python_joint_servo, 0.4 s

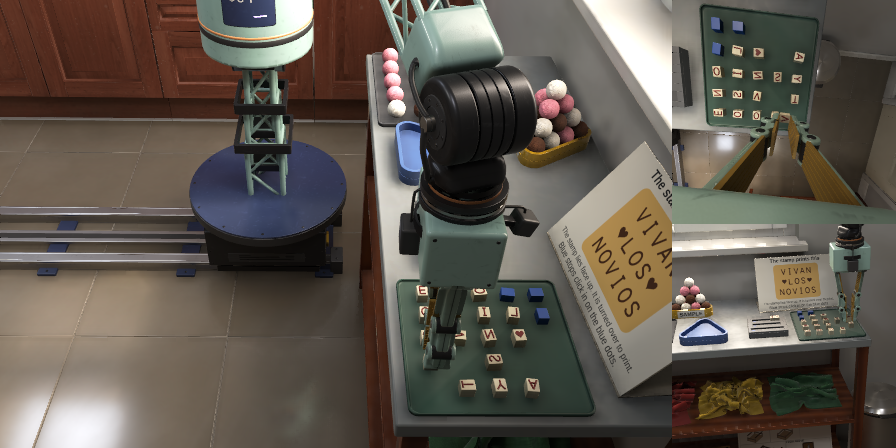R joints -18 76 39 0 62 -69, 1079 330 75, 4 1 -100, 100 -5 4, 19. Torso joints 231. Base. Camera 1583 189 751, -73 1 -68, 0 100 1
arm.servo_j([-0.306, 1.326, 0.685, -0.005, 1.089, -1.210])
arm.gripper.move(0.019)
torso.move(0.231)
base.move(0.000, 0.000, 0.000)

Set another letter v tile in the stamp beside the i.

arm.servo_j([-0.364, 1.171, 1.045, -0.013, 0.905, -0.671])
arm.gripper.move(0.010)
